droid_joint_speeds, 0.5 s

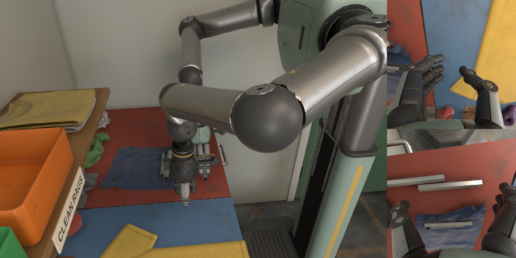R joints 77 17 -106 104 -72 -17 88, 408 -28 849, 0 3 -100, 3 100 3, 126, tips 0 -92 134, 23 91 136, 0 91 136, -23 91 136. L joints 85 43 -104 109 -75 -9 64, 471 210 906, 0 1 -100, 3 100 1, 30, tips 0 25 145, 23 -23 147, 0 -23 147, -23 -23 147. Torso joints 811. Base. Camera 477 799 1511, -5 -84 -54, -100 8 -3

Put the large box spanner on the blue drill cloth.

[0.05, -0.03, -0.09, 0.09, 0.05, -0.01, 0.10, 0.00, 0.000, 0.000, 0.000, 0.000, 0.000, 0.000, 0.000, 0.000, 0.000, 0.000, 0.000, 0.000, 0.00, 0.00, 0.00, 0.00, 0.00, 0.00, 0.00, 0.76, 0.000, 0.000, 0.000, 0.000, 0.000, 0.000, 0.000, 0.000, 0.000, 0.000, 0.000, 0.000, -0.001, 0.000, 0.000, 0.000]
